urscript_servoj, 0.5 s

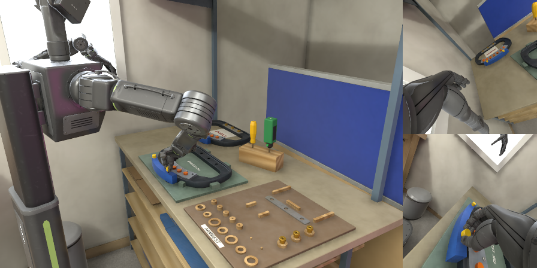R joints 81 67 -124 123 107 -13 -50, 348 -144 75, 1 22 -98, 25 94 21, 10, tips 13 27 104, 20 51 105, 5 50 105, -8 36 47, -18 35 43. L joints -67 79 95 128 86 -80 27, 383 401 367, 0 0 -100, -100 0 0, 81, tips 13 10 103, 18 -89 104, 3 -90 105, -11 -90 102, -24 -88 86. Torso joints 771. Base. Camera -292 -1077 609, 62 71 -33, 75 -66 -2
servoj([1.4208, 1.1701, -2.1658, 2.1402, 1.8711, -0.2301, -0.8773]) # right
rq_move(222) # right
set_thumb([0.013, 0.027, 0.104]) # right
set_index([0.020, 0.051, 0.105]) # right
set_middle([0.005, 0.050, 0.105]) # right
set_ring([-0.008, 0.036, 0.047]) # right
set_little([-0.018, 0.035, 0.043]) # right
servoj([-1.1736, 1.3713, 1.6502, 2.2311, 1.5066, -1.4046, 0.4697]) # left
rq_move(0) # left
set_thumb([0.013, 0.010, 0.103]) # left
set_index([0.018, -0.089, 0.104]) # left
set_middle([0.003, -0.090, 0.105]) # left
set_ring([-0.011, -0.090, 0.102]) # left
set_little([-0.024, -0.088, 0.086]) # left
set_torso([0.771])
set_base([0.000, 0.000, 0.0000])

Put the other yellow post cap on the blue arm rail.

servoj([1.5061, 1.0706, -2.2218, 2.1590, 1.3816, -0.3296, -0.2903]) # right
rq_move(255) # right
set_thumb([0.014, 0.036, 0.101]) # right
set_index([0.019, 0.045, 0.103]) # right
set_middle([0.005, 0.045, 0.103]) # right
set_ring([-0.008, 0.035, 0.047]) # right
servoj([-1.1747, 1.3696, 1.6486, 2.2319, 1.5054, -1.4022, 0.4691]) # left
